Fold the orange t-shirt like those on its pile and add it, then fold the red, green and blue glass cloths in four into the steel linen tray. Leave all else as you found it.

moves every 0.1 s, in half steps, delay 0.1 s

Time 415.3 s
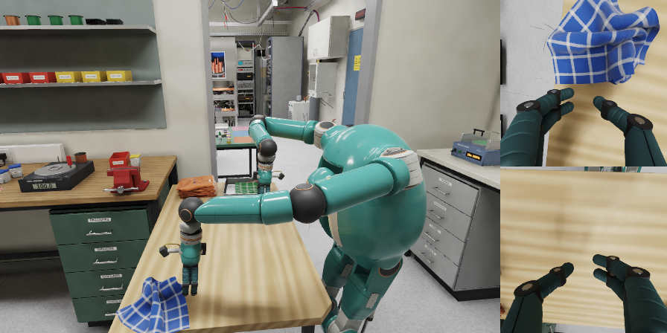C519 R509632518489599503518505402028t500477646i512521647m488522647e508565590 L453648412490599493478504597027t500523646i512478647m488478647e532579404

L484522468498500502500
hold
L498500498
hold
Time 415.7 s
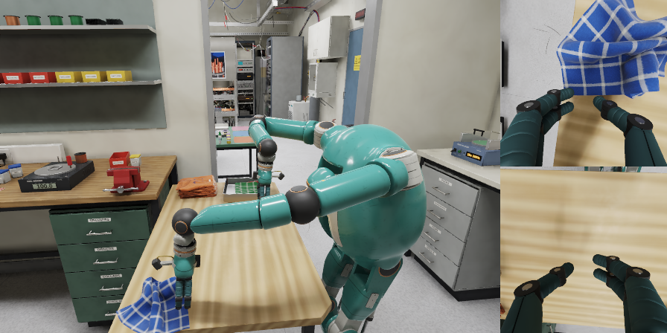C519 R509632518489599503518505402028t500477646i512521647m488522647e508565590 L450652406489599492478505597027t500523646i512478647m488478647e530582409

hold
L498510498500498502500
L497520495497496506500
L495528493497494506500
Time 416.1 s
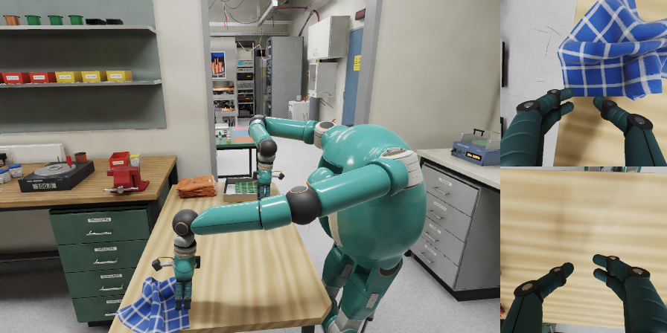C519 R509632518489599503518505402028t500477646i512521647m488522647e508565590 L450652406488599492477505597027t500523646i512478647m488478647e530582409

L492530490498492508500
L494530491498492508500
L496526491497494506500
L497518495
